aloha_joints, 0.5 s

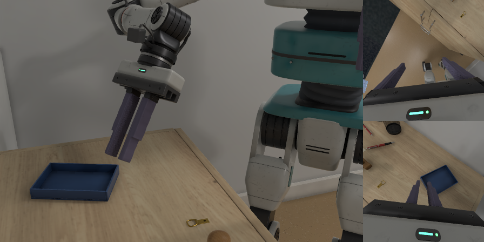R joints 53 54 -61 113 -142 81 -113, 555 -288 875, 56 -13 -82, -22 -98 0, 25. L joints 113 39 -92 107 110 -96 69, 410 151 1050, 0 0 -100, 0 -100 0, 128. Torso joints 347. Camera 1092 102 1206, -83 -41 -38, -44 90 0
[1.965, 0.687, -1.610, 1.871, 1.924, -1.677, 1.198, 1.00, 0.931, 0.944, -1.070, 1.974, -2.477, 1.411, -1.981, 0.19, 0.347]

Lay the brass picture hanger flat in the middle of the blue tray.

[1.977, 0.877, -1.608, 1.964, 1.918, -1.723, 1.109, 1.00, 1.137, 0.538, -1.261, 1.897, -2.524, 1.823, -1.530, 0.25, 0.348]
